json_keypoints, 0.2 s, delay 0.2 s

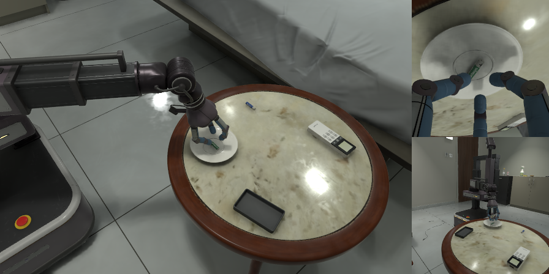R 461 623 471, 20 30 -93, -2 95 30, 30, tips 0 -23 146, 20 11 146, -20 11 146. Camera 901 212 1151, -50 43 -75, 65 76 1
{"arm": {"points": [437.4, 587.7, 582.7, 461.5, 599.8, 463.2, 460.6, 647.1, 478.1], "thumb": [0.0, -23.1, 146.2], "index": [19.7, 11.1, 146.4], "middle": [-19.7, 11.1, 146.4]}}

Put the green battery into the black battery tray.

{"arm": {"points": [450.6, 609.3, 575.5, 460.7, 600.1, 453.6, 461.5, 649.9, 460.3], "thumb": [0.0, -23.2, 146.2], "index": [20.3, 11.0, 146.4], "middle": [-20.3, 11.0, 146.4]}}
